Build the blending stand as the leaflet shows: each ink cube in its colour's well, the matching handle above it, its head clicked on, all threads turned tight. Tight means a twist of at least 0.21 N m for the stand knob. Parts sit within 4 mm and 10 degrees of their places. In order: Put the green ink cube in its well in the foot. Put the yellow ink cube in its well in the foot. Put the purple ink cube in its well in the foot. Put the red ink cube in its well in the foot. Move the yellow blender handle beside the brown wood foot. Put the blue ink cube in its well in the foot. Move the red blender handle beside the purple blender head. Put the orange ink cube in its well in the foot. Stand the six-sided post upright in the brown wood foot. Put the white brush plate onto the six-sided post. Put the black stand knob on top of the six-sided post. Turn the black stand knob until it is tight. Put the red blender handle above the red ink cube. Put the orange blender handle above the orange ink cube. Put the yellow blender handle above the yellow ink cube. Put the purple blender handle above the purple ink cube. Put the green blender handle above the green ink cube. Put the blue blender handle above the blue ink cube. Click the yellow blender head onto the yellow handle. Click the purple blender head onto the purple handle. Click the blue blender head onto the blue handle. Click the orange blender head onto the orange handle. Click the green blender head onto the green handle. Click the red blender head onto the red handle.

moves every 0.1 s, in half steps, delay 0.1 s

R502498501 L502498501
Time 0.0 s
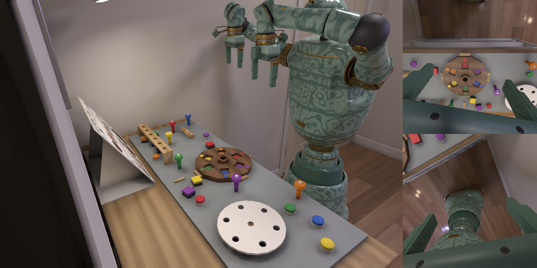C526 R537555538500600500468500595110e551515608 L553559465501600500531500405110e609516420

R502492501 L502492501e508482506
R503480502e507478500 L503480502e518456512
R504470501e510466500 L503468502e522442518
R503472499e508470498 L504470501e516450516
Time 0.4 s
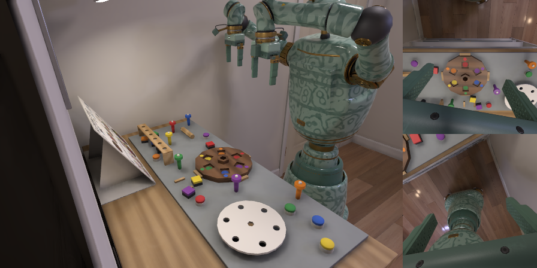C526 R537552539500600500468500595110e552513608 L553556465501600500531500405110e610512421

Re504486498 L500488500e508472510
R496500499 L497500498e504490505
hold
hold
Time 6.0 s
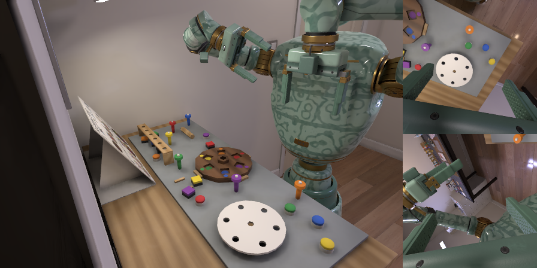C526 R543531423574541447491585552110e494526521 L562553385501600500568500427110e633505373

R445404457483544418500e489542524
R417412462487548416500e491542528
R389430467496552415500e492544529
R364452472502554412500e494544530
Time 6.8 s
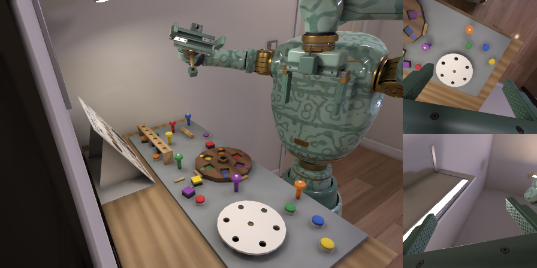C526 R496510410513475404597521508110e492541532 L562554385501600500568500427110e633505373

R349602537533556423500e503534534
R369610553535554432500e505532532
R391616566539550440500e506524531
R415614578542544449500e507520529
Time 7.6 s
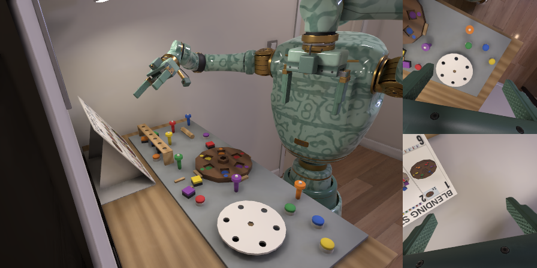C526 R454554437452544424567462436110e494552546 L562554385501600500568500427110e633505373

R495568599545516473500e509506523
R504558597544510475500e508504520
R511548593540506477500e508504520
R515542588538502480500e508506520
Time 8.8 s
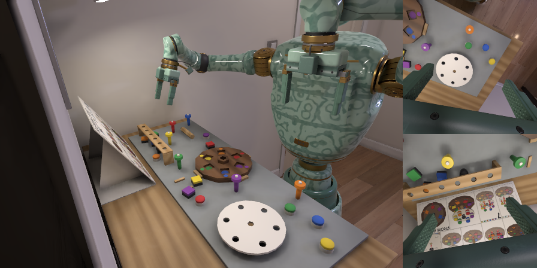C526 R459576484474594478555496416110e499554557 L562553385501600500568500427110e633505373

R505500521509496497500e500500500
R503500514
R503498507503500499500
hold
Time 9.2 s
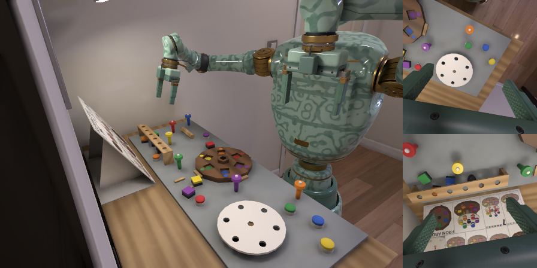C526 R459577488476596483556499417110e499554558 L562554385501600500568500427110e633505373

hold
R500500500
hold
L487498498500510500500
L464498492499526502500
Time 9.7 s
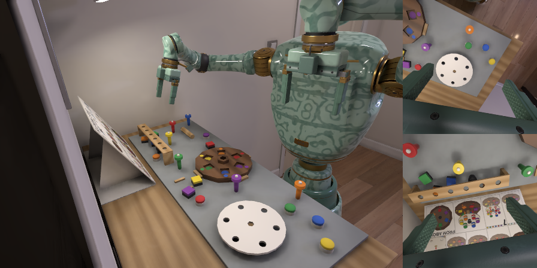C526 R459577488476596484556500417110e499554558 L562553385501600500568500427110e633505373

L449500489498544503500
L451500490496558502500
L464500492496568502500
L476500496495570504500
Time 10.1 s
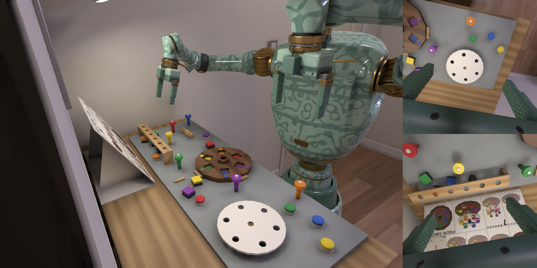C526 R459577488476596484556500417110e499554558 L553553383500600499543499410110e625509373

L483500496493572503500
L485498497493572503500
L485498497493570503500
L488500496493570503500
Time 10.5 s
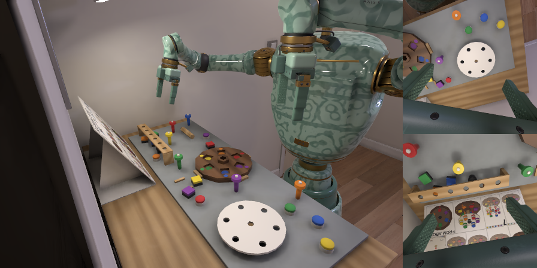C526 R459577488476596484556500417110e499554558 L548553382497600497492496400110e620514372

L488500496494570501500
L487500498494570501500
L484500499494572501500
L485498497492570502500
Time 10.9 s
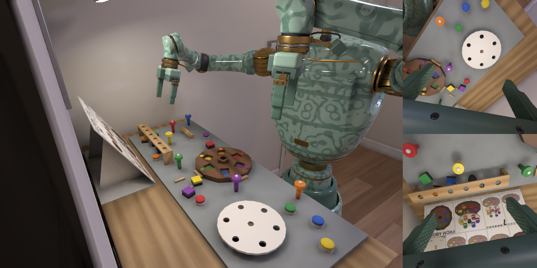C526 R459577488476596484556500417110e499554558 L545553382493600496443493418110e617520370

L488498496490570500500
L488498496490570500500e480532501
L485500497490570500500e486526500
L485500497488570499500e489518502
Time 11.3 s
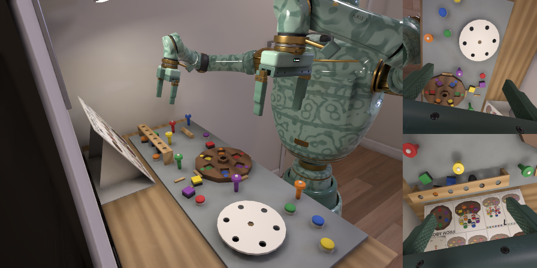C526 R459577488476596484556500417110e499554558 L542553381490599494410489459110e613527370

L487500498488570499500e488510504
L487500498488570499500e489516502
L488502496488570499500e492512502
L488504496488570499500e493516500
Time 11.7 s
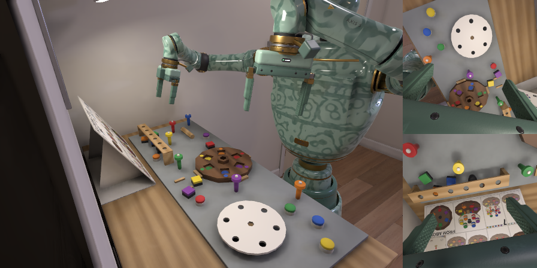C526 R459577489476596484556500417110e499554558 L539553381487599492401488510110e610530370

L484514499487570501500e491524499
L476540496486568500500e484546499
L468562493486568500500
L466584493485570497500
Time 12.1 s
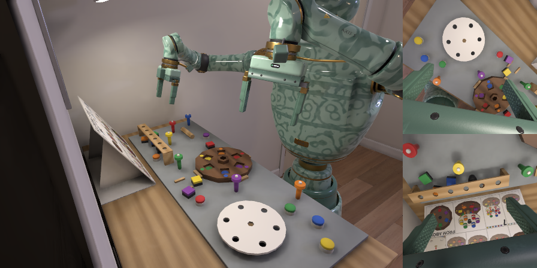C526 R459577488476596484556500417110e499554558 L535558380483598491420491559110e608536370

L470584494487562498500
L476570496488548499500
L485544497493532500500
L494518498
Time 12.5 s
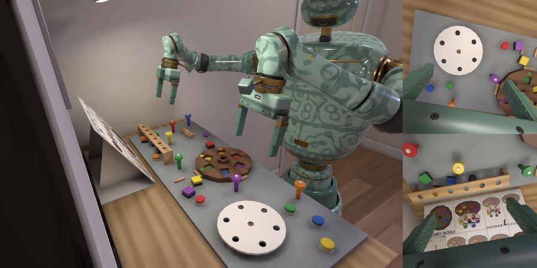C526 R459577488476596484556500417110e499554558 L528574378480598491453499588110e603554372

hold
hold
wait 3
L503498502
hold
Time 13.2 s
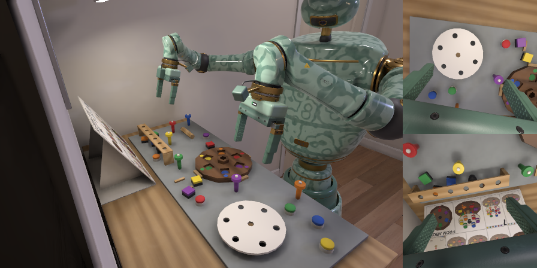C526 R459577488476596484556500417110e499554558 L527577378480598491458500591110e602556373

L502498501
hold
hold
R485500521501498498500
R469500545502496497460
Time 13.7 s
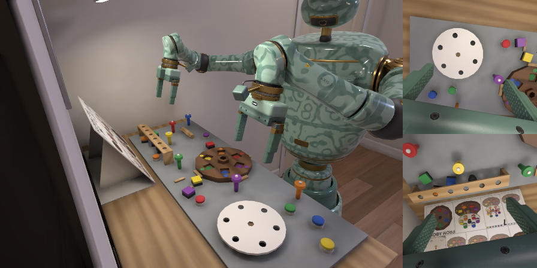C526 R459577489476596484556500417110e499554558 L528577378480598491458500591110e602556373

R452498566503492495460
R443502580506488495460
R442520581507484493484
R449544571507484493500
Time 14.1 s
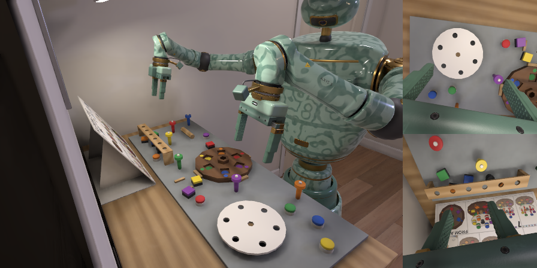C526 R448578503481597485562500422054e501554562 L528577378480598491458500591110e602556373

R464572553506486495500
R478594536505490496500
R484606528504492498500
R485608526504492498500
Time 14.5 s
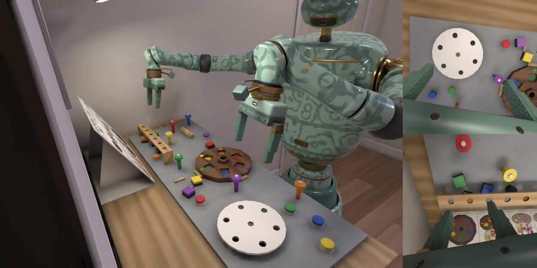C526 R441594513487598488569500428054e503556564 L528577378480598491458500591110e602556373

R486606524504490498500
R486600520502490497500
R490584515502494497500
R493564510
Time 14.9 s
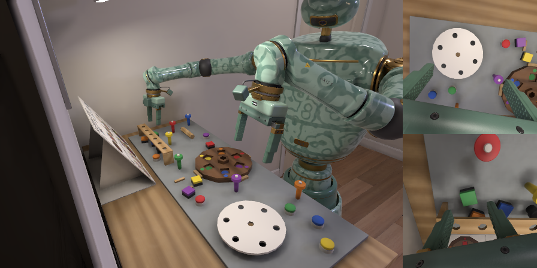C526 R438617518491599489574500433054e503561564 L528577378480598491458500591110e602556373

R498534503
R500510500
hold
hold
hold
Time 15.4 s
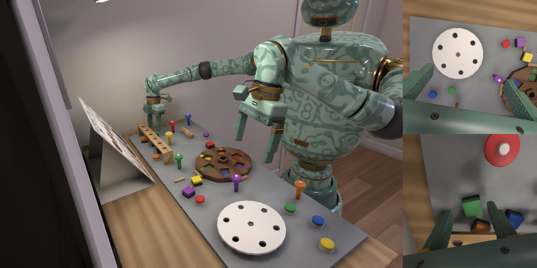C526 R437623518491599490574500433054e503564563 L528577378480598491458500591110e602556373

hold
R502496501
hold
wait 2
R501506496492498509500
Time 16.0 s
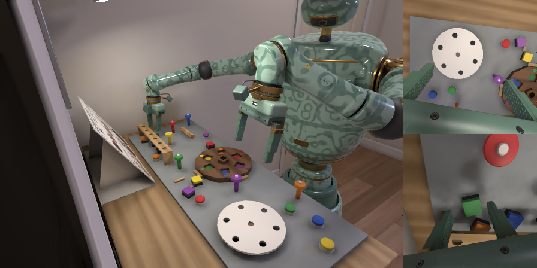C526 R437623518491599490574500433054e503564563 L528577378480598491458500591110e602556373

R498514492484496516500
R498520492484498516500
R497522493489498509500
R497518493
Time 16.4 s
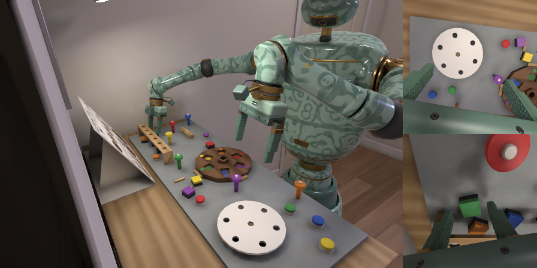C526 R437626517482596481575500434054e506563567 L528577378480598491458500591110e602556373

R498512496
hold
hold
R502500501500500500466
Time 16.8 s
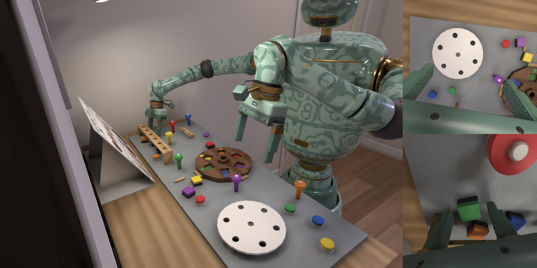C526 R436629516482596479576500435054e506564567 L528577378480598491458500591110e602556373

hold
hold
hold
R502496501
R512478501
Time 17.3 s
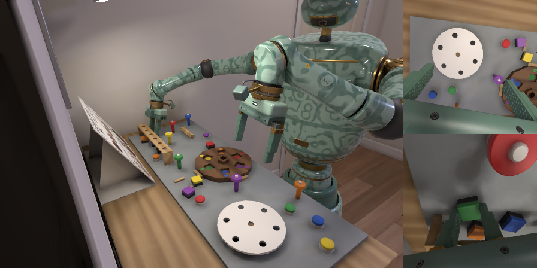C526 R436629516482596479576500435031e506564567 L528577378480598491458500591110e602556373

R523452499500502500500
R523424494500504500500
R523408484500504500500
R536426459500506500500
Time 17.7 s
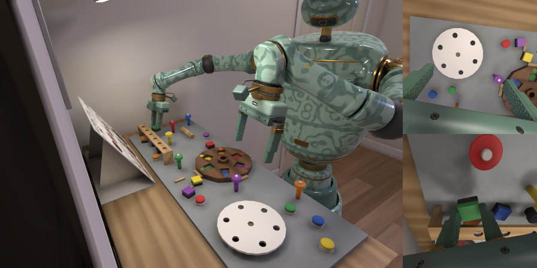C526 R440617515481596480574500433031e507558570 L528577378480598491458500591110e602556373

R553456434498508499500
R564480418498508499500
R569492414498508499500
R572500413501508498500
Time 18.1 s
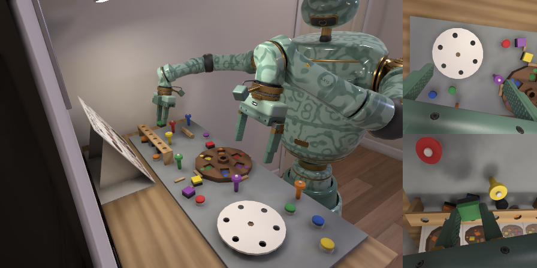C526 R451609501480596480571500429031e507557570 L528577378480598491458500591110e602556373

R572500413501508498500e477526460
R570500412500508500500
R569498414500510500500
R571500415498510499500
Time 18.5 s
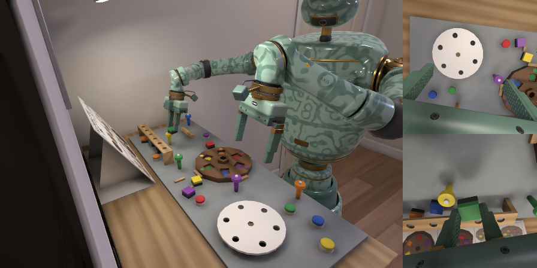C526 R466609483479596482566501425031e502563562 L528577378480598491458500591110e602556373

R569500414498508499500
R571500415500508500500
R572498413500508500500
R571498415500508500500
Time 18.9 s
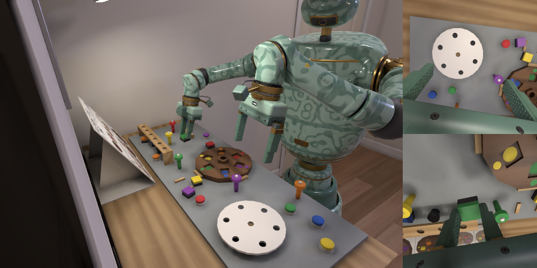C526 R481609465478596484561501421031e497570547 L528577378480598491458500591110e602556373

R571500415498508499500
R571500415498510499500
R567506420500510500500
R551532440500508500500
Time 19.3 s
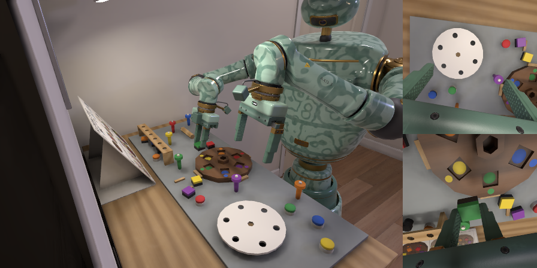C526 R496609446477596485556500417031e494572527 L528577378480598491458500591110e602556373

R532560464
R515564486498502499500
R505550496
R502526501499502502500
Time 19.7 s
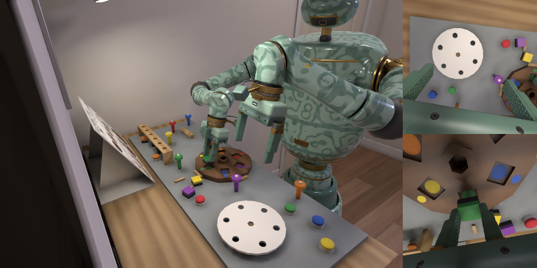C526 R502620439477596486553500415031e496578516 L528577378480598491458500591110e602556373

hold
R502500501500500500500
hold
hold
R499502502500498500500
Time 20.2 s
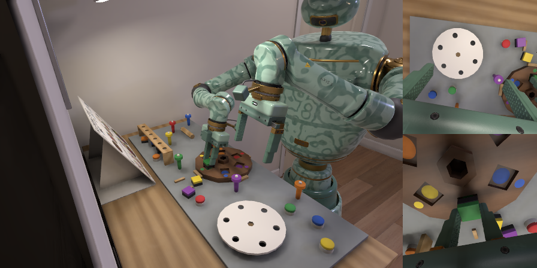C526 R502623439476596486553500415031e497581517 L528577378480598491458500591110e602556373

R499506502
R500510500
R500510500
R500510500
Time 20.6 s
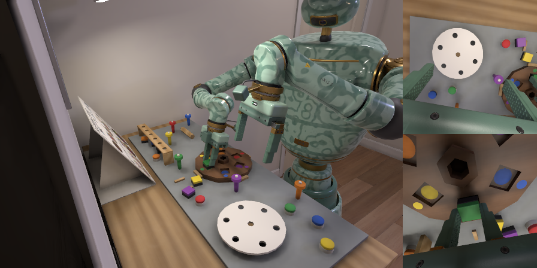C526 R502624439477596485553500415031e497581517 L528577378480598491458500591110e602556373

R500508500
R502504501
hold
hold
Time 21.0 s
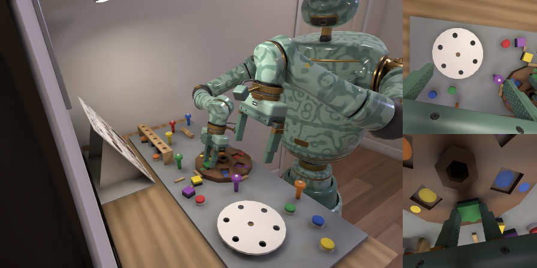C526 R502626439477596485553500415031e498582517 L528577378480598491458500591110e602556373

R502500501500500500515
hold
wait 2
R500496500
R502480501
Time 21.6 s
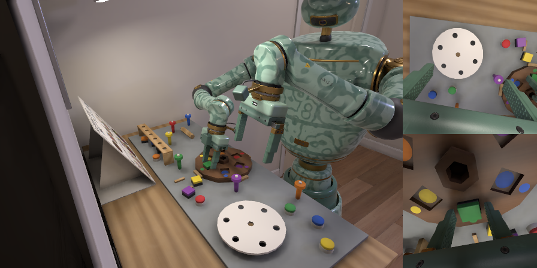C526 R502626439477596485553500415046e498583517 L528577378480598491458500591110e602556373

R502464497500500500508
R489464473500506500500
R476476447500514500500e504492442
R465488430500522500500
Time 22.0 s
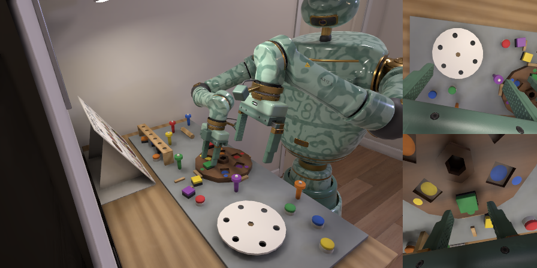C526 R501620437476596486552500415054e497579514 L528577378480598491458500591110e602556373

R463498431500524500500
R472514452499516502500
R483526476499508502500
R491522492
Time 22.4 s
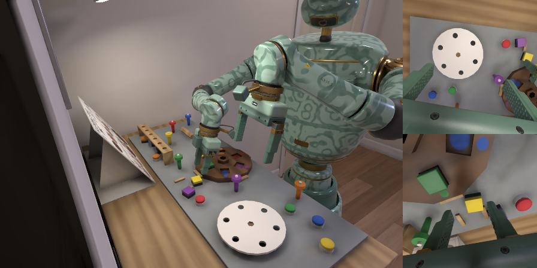C526 R494620424475596490539500408054e499579501 L528577378480598491458500591110e602556373

hold
hold
hold
R495514497499502502500
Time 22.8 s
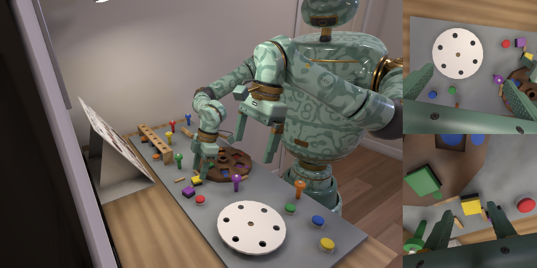C526 R493623423475596490538500407054e500580500 L528577378480598491458500591110e602556373

R491528492499504502500
R491528492
R495518497500500500466
hold
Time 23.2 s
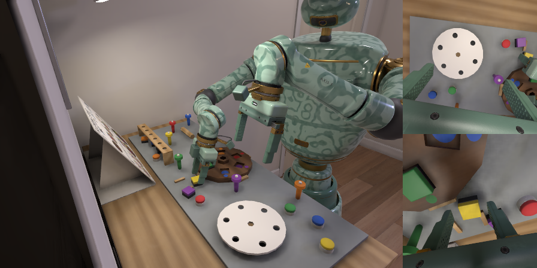C526 R491627421474596490536500407054e501583499 L528577378480598491458500591110e602556373

hold
hold
R500496500
R501480503
R501460506500498500500
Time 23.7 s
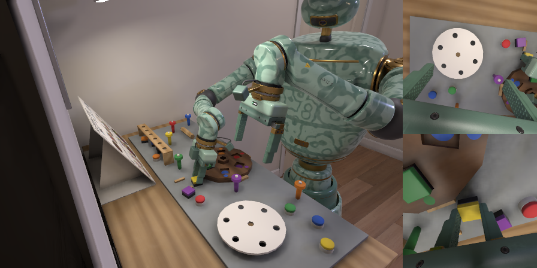C526 R491628421474596490536500407031e502583499 L528577378480598491458500591110e602556373

R509448523500484500500
R515452545501466498500
R520468567501452498500
R525488583501442498500
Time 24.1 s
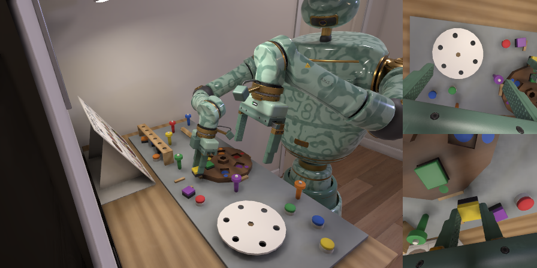C526 R492619426475596487547500412031e498579504 L528577378480598491458500591110e602556373

R530500591501438498500
R530500591501442498500
R527500584501456498500
R524504575500470500500e510500584
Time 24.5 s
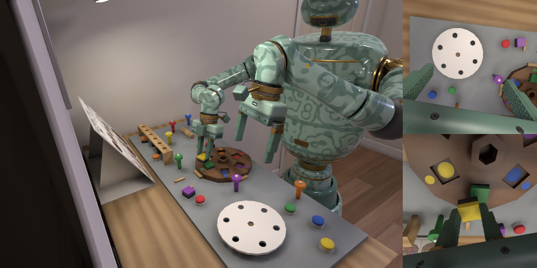C526 R498618444483596478579500439031e496580526 L528577378480598491458500591110e602556373

R517514553500482500500
R508522530
R504518512
R502506504500498500500
